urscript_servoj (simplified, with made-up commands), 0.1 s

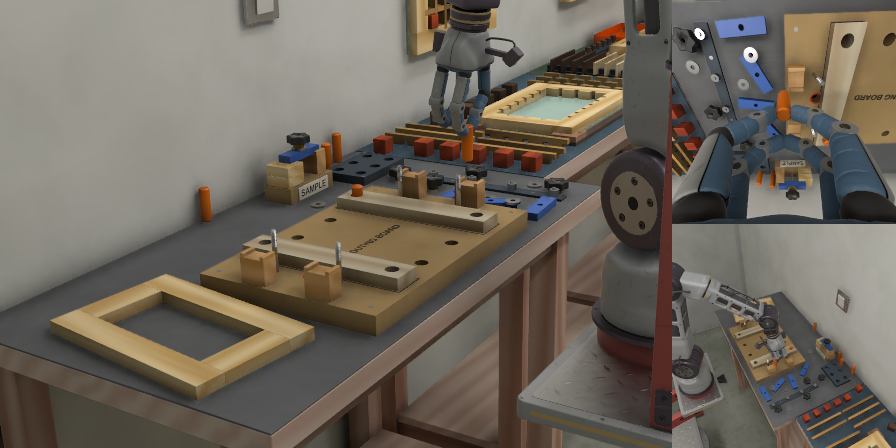R joints 26 1 121 4 50 -118, 694 -170 122, 14 -1 -99, 0 100 -1, 11, tips 18 -13 145, 18 13 145, -18 5 142, -18 -5 142. Torso joints 324. Base. Camera -60 1215 531, 55 -77 -34, -82 -57 -5
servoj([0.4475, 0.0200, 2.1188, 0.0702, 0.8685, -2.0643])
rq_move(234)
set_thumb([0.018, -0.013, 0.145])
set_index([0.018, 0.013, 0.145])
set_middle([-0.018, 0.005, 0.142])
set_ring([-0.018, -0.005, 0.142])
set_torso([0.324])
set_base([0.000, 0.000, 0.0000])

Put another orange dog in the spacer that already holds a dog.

servoj([0.3674, -0.0946, 2.2226, 0.0594, 0.8823, -1.9781])
rq_move(255)
set_thumb([0.018, 0.012, 0.132])
set_index([0.018, -0.023, 0.123])
set_middle([-0.018, -0.021, 0.126])
set_ring([-0.018, 0.020, 0.126])
